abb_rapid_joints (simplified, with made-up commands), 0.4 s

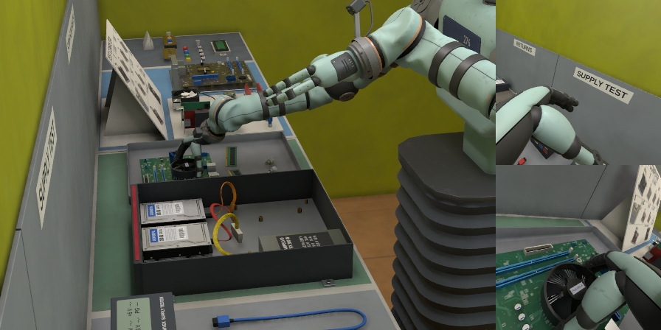R joints 34 34 -18 54 26 -64 101, 594 -444 29, 27 14 -95, 47 -88 0, 81, tips 10 -8 103, 18 86 104, 4 85 105. L joints 43 86 -17 134 69 -91 166, 483 295 488, 76 -47 -46, -54 -84 -4, 81, tips 13 10 103, 18 -89 104, 3 -89 105. Torso joints 357. Base. Camera 705 1477 898, -13 -90 -41, -99 15 -2
T_ROB_R: MoveAbsJ [33.7,34.0,-18.0,54.5,25.5,-63.8,100.5], v10, fine, tool0;
T_ROB_R: g_MoveTo 80.6;
T_ROB_R: Set_thumb [9.6,-8.4,102.8];
T_ROB_R: Set_index [17.5,86.3,103.8];
T_ROB_R: Set_middle [3.5,85.1,105.5];
T_ROB_L: MoveAbsJ [42.9,86.2,-16.7,134.3,68.9,-91.0,166.4], v10, fine, tool0;
T_ROB_L: g_MoveTo 80.6;
T_ROB_L: Set_thumb [12.7,10.3,103.3];
T_ROB_L: Set_index [17.8,-89.0,104.3];
T_ROB_L: Set_middle [3.4,-89.5,105.3];
Set_torso [356.9];
Set_base [0.0,0.0,0.0];

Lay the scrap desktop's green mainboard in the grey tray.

T_ROB_R: MoveAbsJ [33.6,34.1,-17.8,55.0,25.9,-64.3,100.5], v10, fine, tool0;
T_ROB_R: Set_thumb [12.1,-20.2,98.4];
T_ROB_R: Set_index [17.6,97.6,99.7];
T_ROB_R: Set_middle [3.9,96.8,101.5];
Set_base [-0.1,-0.1,0.0];
